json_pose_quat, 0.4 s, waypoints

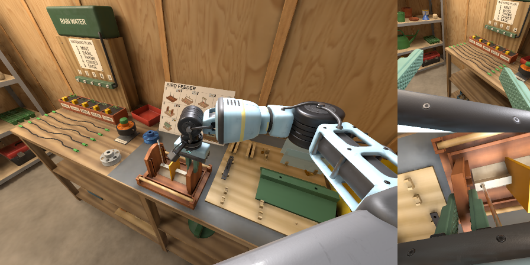R 458 -106 138, 0 1 -100, 65 76 0, 16. L 285 556 435, 98 19 -9, 17 -97 -17, 110. Base. Head -16 38. Camera 98 -24 592, 76 -22 -62, -28 -96 0
{"right": {"position": [0.458, -0.106, 0.138], "rotation": [0.002, -0.346, -0.938, -0.003], "gripper": 0.016}, "left": {"position": [0.285, 0.556, 0.435], "rotation": [0.119, -0.738, -0.008, -0.664], "gripper": 0.110}, "base": [0.000, 0.000, 0.000], "head": [-0.286, 0.664]}

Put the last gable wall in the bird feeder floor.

{"right": {"rotation": [0.001, -0.346, -0.938, -0.003], "gripper": 0.027}, "left": {"position": [0.285, 0.556, 0.436], "rotation": [0.119, -0.738, -0.008, -0.665]}}
